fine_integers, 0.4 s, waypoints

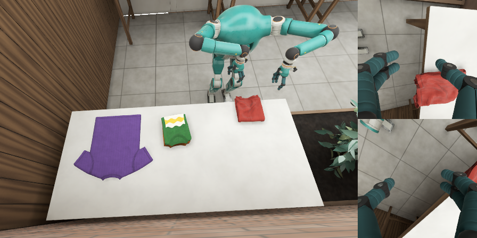R 393 -88 891, 5 -2 -100, 80 60 3, 78, tips 0 -48 146, 12 47 146, -12 47 146. L 496 192 906, 25 -2 -97, 97 -2 25, 61, tips 0 39 145, 12 -38 146, -12 -38 147. Base. Camera 1227 -495 1963, -43 -1 -90, 5 100 -4
39329,-8764,89103,13853,27666,101,7756,0,-4769,14553,1152,4682,14643,-1152,4713,14636,49553,19218,90618,20990,20564,2488,6077,0,3947,14523,1151,-3845,14627,-1151,-3834,14659,0,0,0

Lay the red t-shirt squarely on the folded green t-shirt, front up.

41509,-9513,88961,9850,28828,71,7123,0,-4392,14553,1151,4175,14643,-1152,4285,14652,49794,18314,90488,20668,20393,2907,6428,0,4132,14523,1152,-4016,14629,-1151,-4005,14660,28,3,0
